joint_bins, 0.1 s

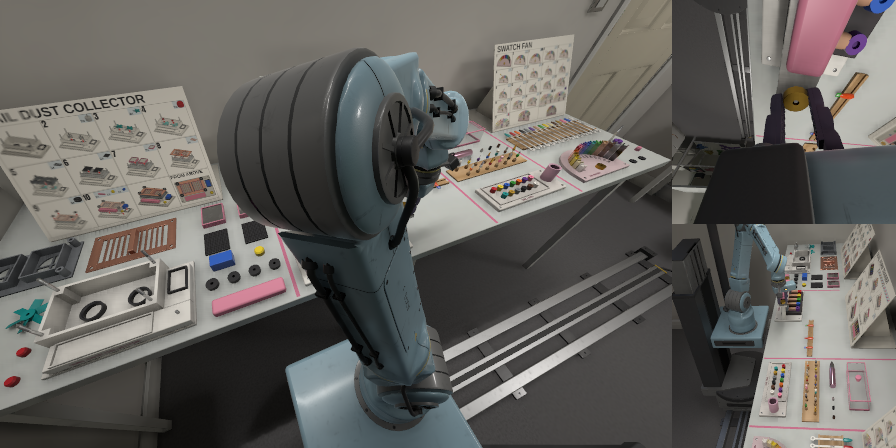R joints 113 -21 65 126 -1 77 167, 312 -148 115, -1 0 -100, 93 37 -1, 24. Torso joints 297. Base. Camera 12 155 502, 61 -26 -75, -38 -92 0

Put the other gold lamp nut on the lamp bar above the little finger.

128 128 128 128 128 128 128 53 128 128 128 128
